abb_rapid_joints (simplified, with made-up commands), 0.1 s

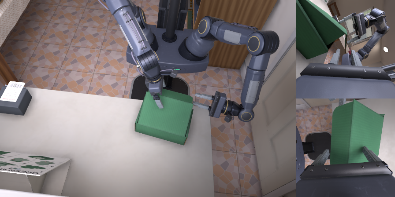R joints -10 33 14 102 -11 46 -60, 444 -15 903, 1 34 -94, 100 -1 0, 110. L joints 17 54 -11 91 55 98 -89, 433 147 887, -18 -98 0, -45 8 89, 35. Torso joints 450. Base. Camera 1084 -56 1790, -57 -2 -82, -11 99 5
T_ROB_R: MoveAbsJ [-10.1,33.1,14.0,101.6,-11.1,46.1,-60.1], v10, fine, tool0;
T_ROB_R: g_MoveTo 109.9;
T_ROB_L: MoveAbsJ [17.5,53.7,-11.1,90.8,55.2,98.4,-89.1], v10, fine, tool0;
T_ROB_L: g_MoveTo 34.9;
Set_torso [449.5];
Set_base [0.0,0.0,0.0];

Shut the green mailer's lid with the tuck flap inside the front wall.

T_ROB_R: MoveAbsJ [-10.0,33.3,14.1,101.4,-10.9,46.5,-60.2], v20, fine, tool0;
T_ROB_R: g_MoveTo 110.0;
T_ROB_L: MoveAbsJ [15.1,53.6,-11.3,93.5,57.0,96.3,-90.2], v150, fine, tool0;
T_ROB_L: g_MoveTo 0.0;
Set_base [-0.1,0.0,0.0];
